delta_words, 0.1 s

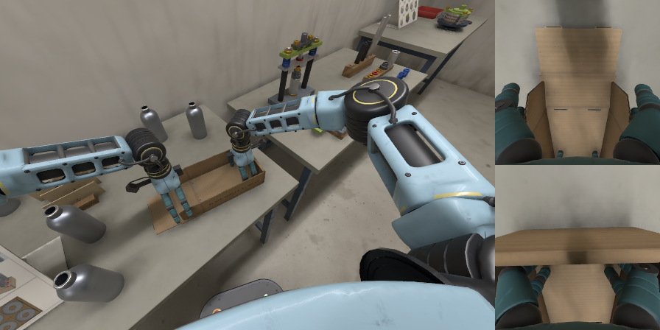R -19 554 403, 0 100 0, 48 0 -88, 83, tips 18 -49 131, 19 50 131, -19 50 131, -19 -51 131. L -226 517 281, 0 100 0, -50 0 87, 112, tips 19 83 121, 19 -84 121, -19 -85 119, -19 86 119. Base. Camera 570, 0 79 62, 100 0 0

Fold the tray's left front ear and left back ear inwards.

R right 1 down 12 tipaway 0 close 15t500504501i500489502m500489502r500507501 L left 3 up 1 away 1 tipaway 0t500489507i500510506m500496498r500503499 B500500500
